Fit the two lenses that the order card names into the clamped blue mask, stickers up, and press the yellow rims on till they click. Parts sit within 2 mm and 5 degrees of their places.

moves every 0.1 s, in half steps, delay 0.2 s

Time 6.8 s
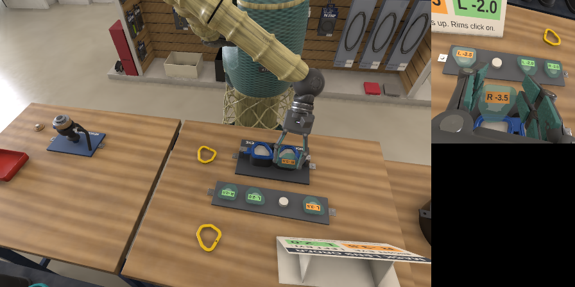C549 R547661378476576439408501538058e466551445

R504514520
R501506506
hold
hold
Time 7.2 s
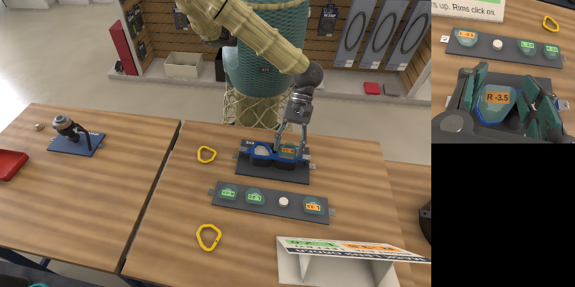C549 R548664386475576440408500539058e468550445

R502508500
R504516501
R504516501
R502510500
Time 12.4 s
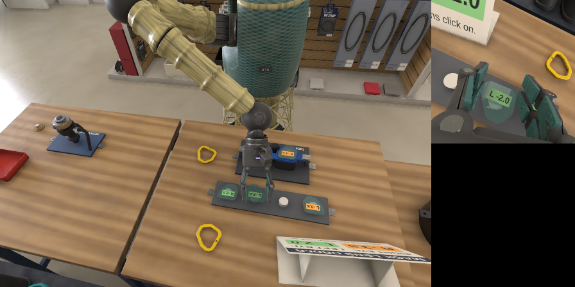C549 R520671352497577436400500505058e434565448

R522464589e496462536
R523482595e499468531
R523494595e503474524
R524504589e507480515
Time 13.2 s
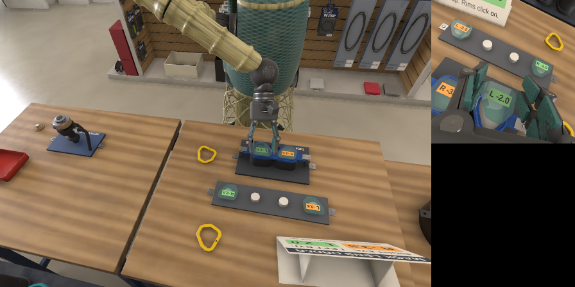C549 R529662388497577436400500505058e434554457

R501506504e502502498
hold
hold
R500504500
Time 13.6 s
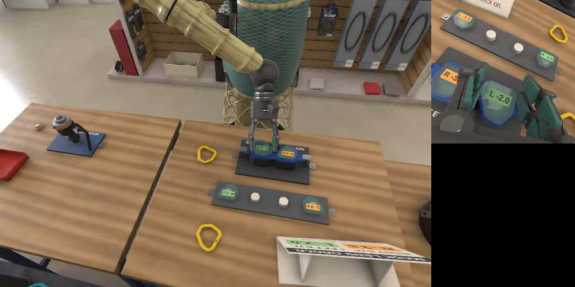C549 R529665390497577436400500505058e435554457

R500508500
R500510500
R500508500
R500506502
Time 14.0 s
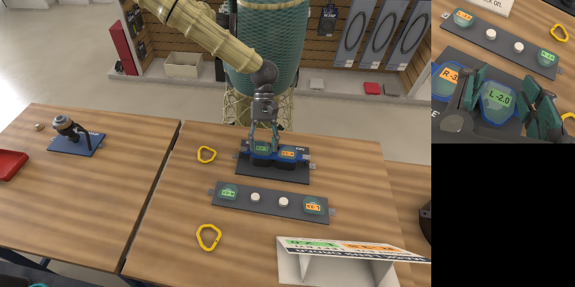C549 R529666390497577436400500505058e435555456

R500506502
hold
R500502500500500500511
hold
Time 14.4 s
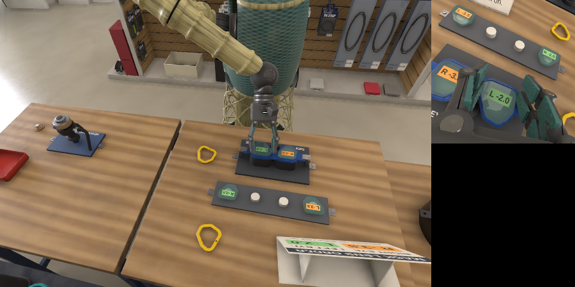C549 R529667391497577436400500505058e435555455

hold
hold
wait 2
R493480487500502498500e488500511
R481464471499504496515e474498522
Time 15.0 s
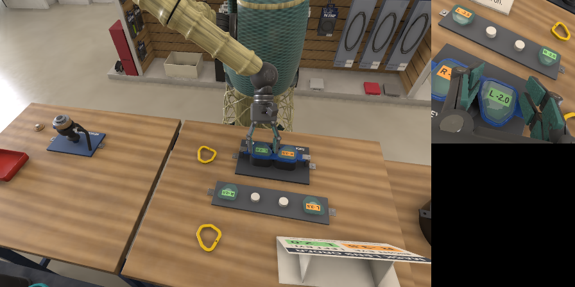C549 R529668391497577436400500505069e435556455

R464462449499508494500e462504523
R448472425500512490500e456516516
R441484413499514488500e457526510
R439492413499514488500e462530502
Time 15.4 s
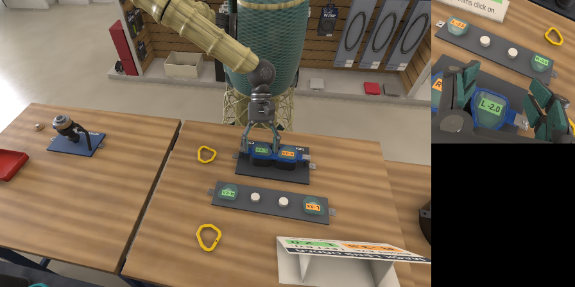C549 R523661382497577436400504509084e428557459

R439498413504514489500e469532497
R439502413510516490500e475532491
R439508413522516489500e485536481
R442512415534516488500e495540468
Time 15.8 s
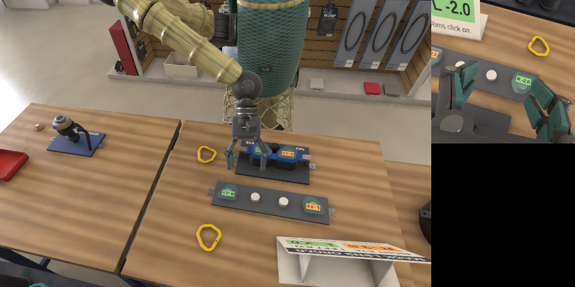C549 R510660363497579439403512520084e421564459

R442516417542516488500e504548456
R442522417543516490500e516556445
R443528419541516493500e527562437
R446534422542516495500e540566430
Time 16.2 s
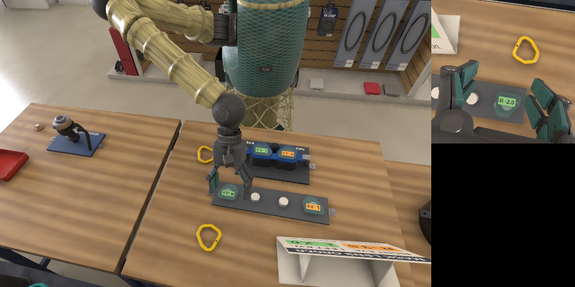C549 R496663344498593462407513536084e422574450

R452540431538516496500e546566430
R463546443532514497500e549564436
R476542464520510500500e537548455
R488534484509504502500
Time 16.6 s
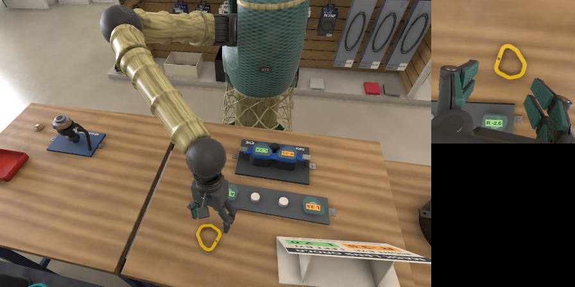C549 R485671328500600493413504549084e431589435

R497516497502502502500
R500504500
hold
hold
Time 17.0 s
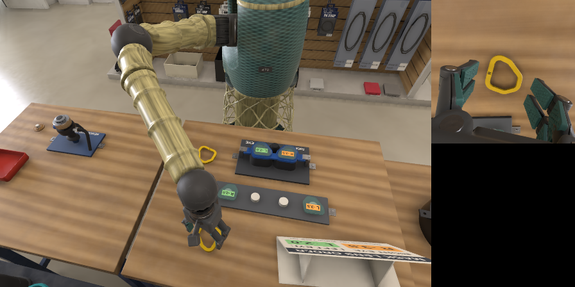C549 R482677325500600501415500552084e434593431

hold
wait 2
R502498502
hold
hold
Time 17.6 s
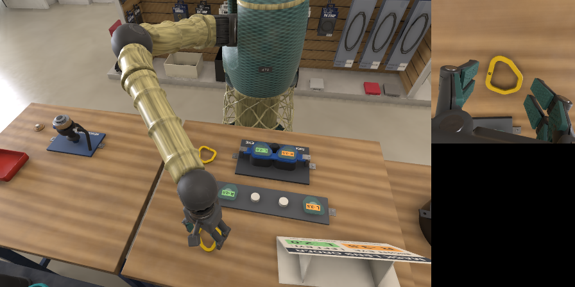C549 R482677325500600500415500552084e434593431

hold
R496512501
R495526503
R495532503
R496528501
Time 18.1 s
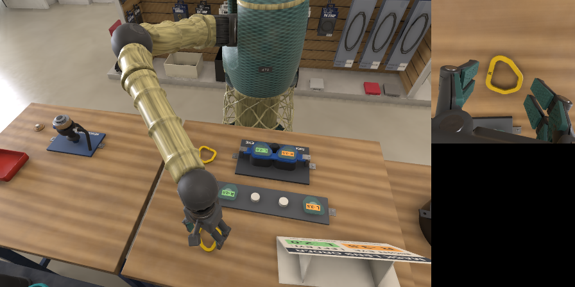C549 R482679325500600500415500552084e433594431

R500522500
R500516502
R500510502
R500504500
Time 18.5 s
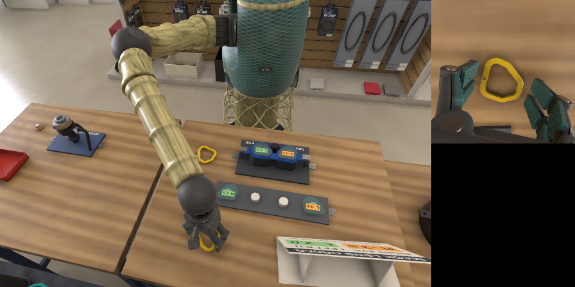C549 R481685325500600500415500552084e433596431

R502502500
R502500500500498500475
hold
hold
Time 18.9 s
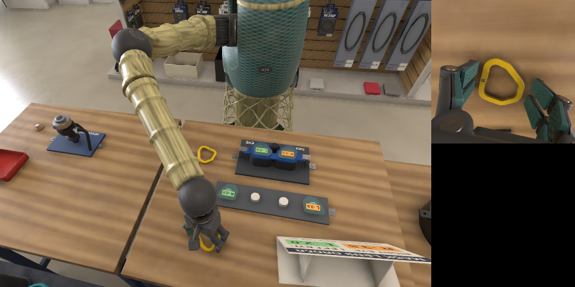C549 R481686325500600500415500552084e433596431

hold
hold
hold
R505474505500506500500e497490505
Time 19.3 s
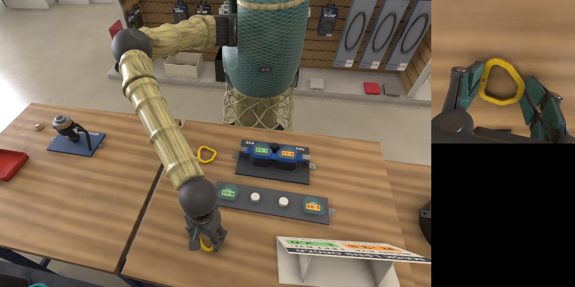C549 R481686325500600500414500551069e433596431

R513450513500512500500e497472513
R532432532500524500500e500452520
R553432552500536502500e504440526
R567438563500540502500e508436527
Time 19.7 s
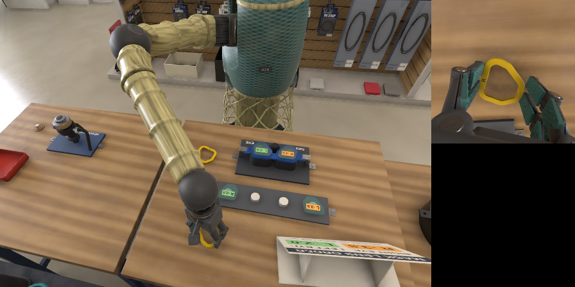C549 R485677329501600500420501560069e432590433

R575452569502540500500e512440526
R576466573502540500500e515444523
R578474575502542500500e519446522
R581478576502542500500e525446521
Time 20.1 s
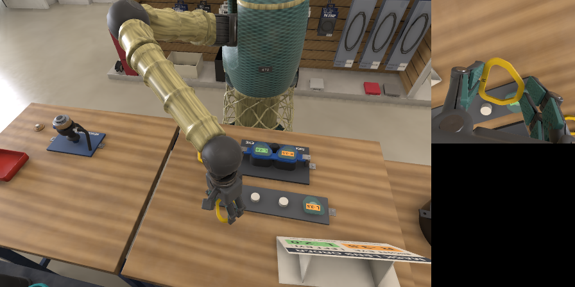C549 R500666343500600499441500581069e435577439

R581482578502540500500e531448520
R581486576500540500500e535450517
R581490576500540500500e538452516
R581494576502540500500
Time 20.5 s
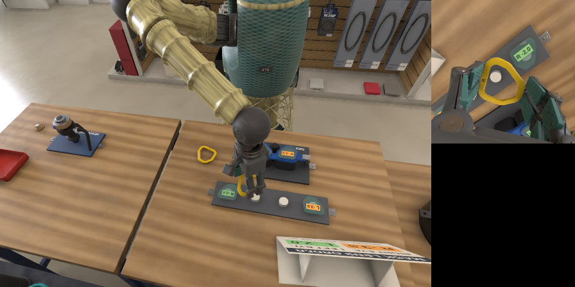C549 R518662360500600499469501595069e441565444

R581500576502540500500
R581502576502540500500
R581504576500540500500e559456515
R575508569500538500500
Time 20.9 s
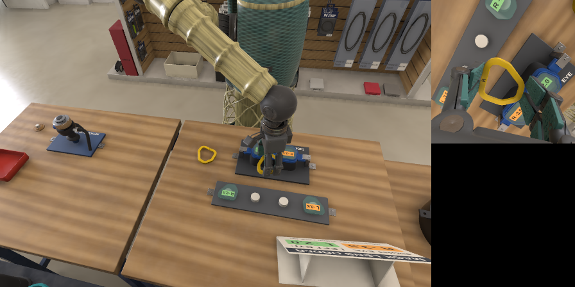C549 R535662376500600500499500600069e452554448

R565514559502532500500
R547516543502520500500
R527518527500510500500
R511512512
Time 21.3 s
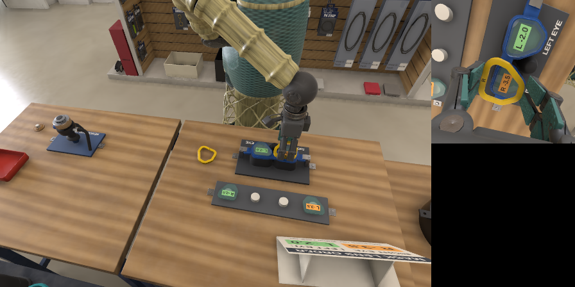C549 R549665389499600500522500597069e465547450

hold
hold
hold
R500510500
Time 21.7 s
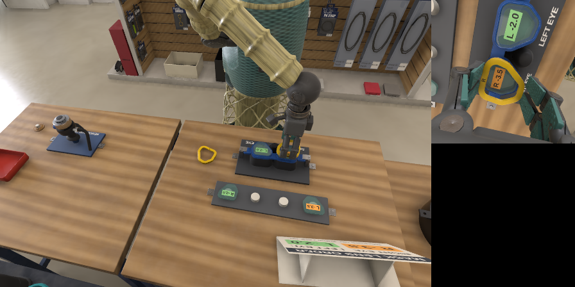C549 R550666391500600500524500597069e466546450

R500520500
R500520498
R500514498
R500510500
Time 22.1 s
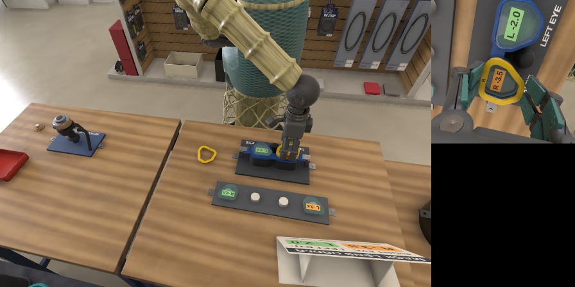C549 R550669390500600500524500597069e467547449

R500510502
R502514500e498508492
R500522500
R500530500
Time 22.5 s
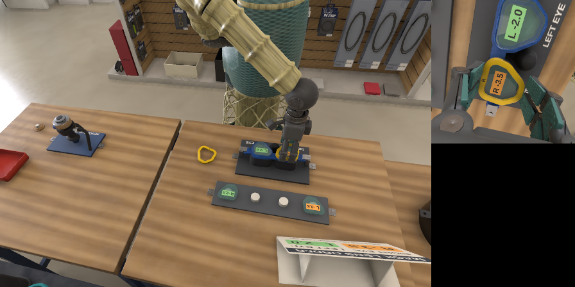C549 R550671390500600499524501597069e467548448

R500538500
R502538500
hold
hold
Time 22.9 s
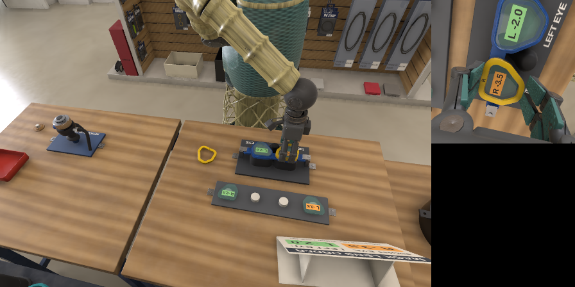C549 R550671391501600499524501597070e467548447

R502522500
R502506500
R502500500
R502496500
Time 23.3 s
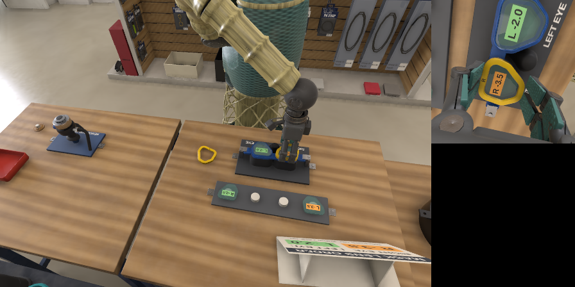C549 R550671391500600499524501597070e467548448

hold
hold
R502498500500500500514
hold
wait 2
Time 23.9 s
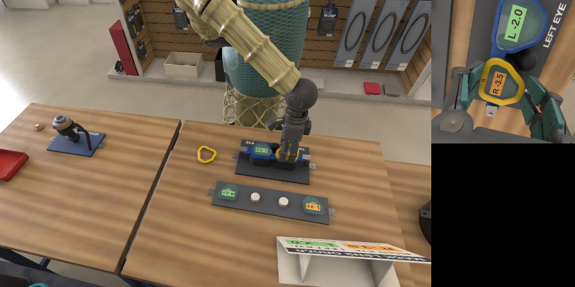C549 R550671390500600499524501597074e467548448

hold
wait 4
R500502500
hold
hold
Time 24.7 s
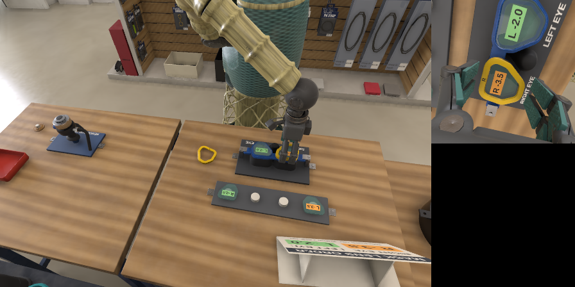C549 R550671390500600499524501597084e467548448

hold
R488478501493502497500
R470458503483504496500e463464547
R439452510469510491500
R408460512460514486500
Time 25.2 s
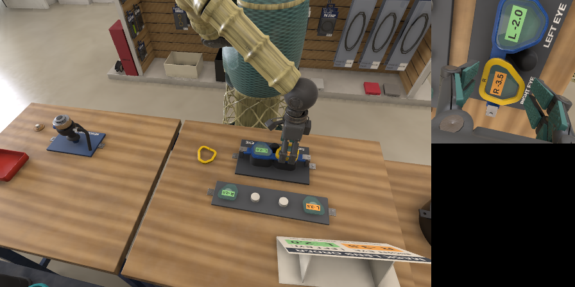C549 R548668390501600496525504597084e464544453

R395472515460514488500
R393484516468514493500e473442609
R393494516479514499500e477460587
R389502517488514503500e470476566
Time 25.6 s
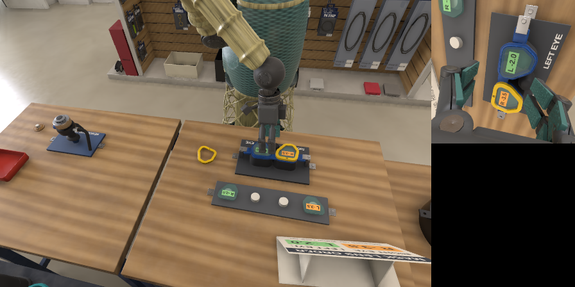C549 R529661393508594468535527590084e454530477

R389510517503514503500e448498540
R391518518515516505500e422522519
R393528518528516506500e404546501
R395538517538514504500
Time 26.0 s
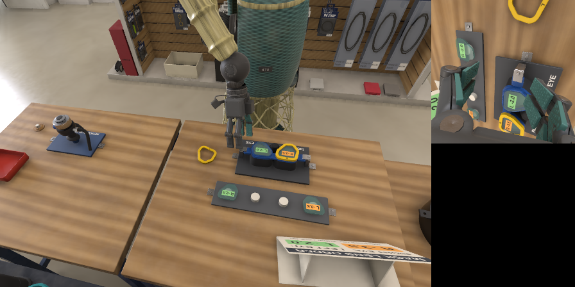C549 R505662397504593463544531584084e441529487

R411548516544512503500
R431554513543510501500
R459548509531508499500
R480538504516504500500
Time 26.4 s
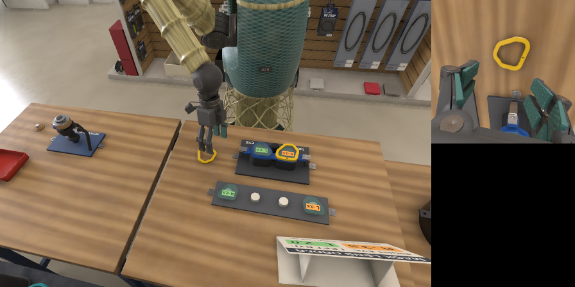C549 R484670401500599489552509585084e424543482

R495520503
hold
R502500500
hold
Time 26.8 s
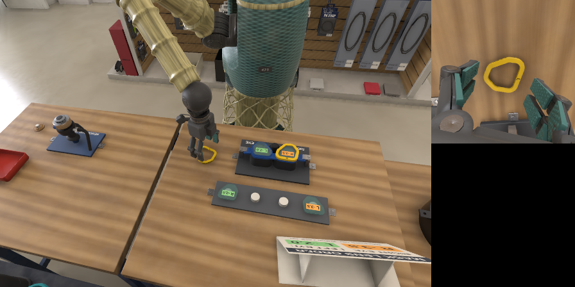C549 R479677402500600500554500584084e422546478

hold
hold
hold
R502498500
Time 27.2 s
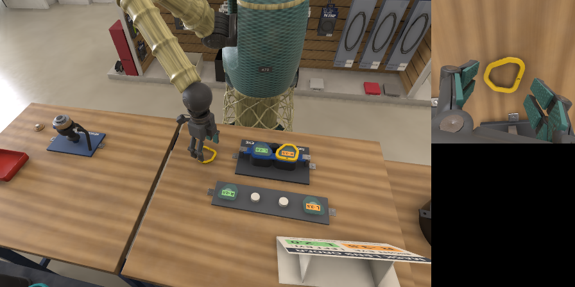C549 R479677401500600500554500584084e423546478

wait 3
R498512500e494508493
R497526503e495512487
R495532503
R496528501
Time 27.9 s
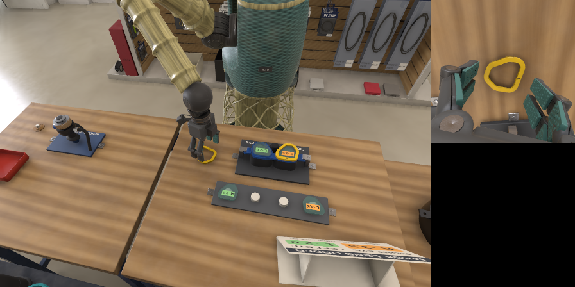C549 R479679401500600500554500584084e422547476

R498522500
R500516500
R500510500
R502504500
